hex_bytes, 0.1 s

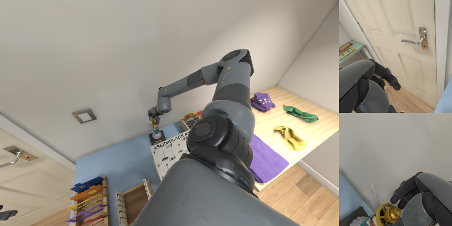R -100 582 518, 3 100 1, -63 1 77, 38, tips 16 20 123, 26 74 125, 6 74 124, -13 40 66. L -527 472 32, 6 96 28, 100 -4 -7, 26, tips 17 -17 123, 26 -75 125, 6 -43 75, -13 -40 66. Base. Head -55 45. Camera 803, 0 70 71, 100 0 0

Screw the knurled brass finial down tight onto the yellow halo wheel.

8008008007FE80F7EB99F800800800800800800800800800800800800800800800800800800BB9800800800800800800800800800800800800800800800800800
